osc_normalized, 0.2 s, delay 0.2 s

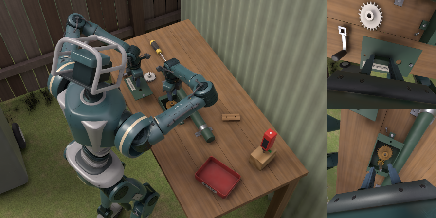R 434 -46 128, -1 0 -100, 97 22 -1, 36. L 406 186 80, 1 1 -100, -36 -93 -1, 40. Base. Camera -491 -907 1678, 43 43 -80, 68 -73 -3

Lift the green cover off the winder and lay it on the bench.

[0.005, 0.006, -0.066, 0.000, 0.000, 0.000, 0.35, -0.001, 0.010, -0.113, 0.000, 0.000, 0.000, 1.00, 0.000, 0.000, 0.000]
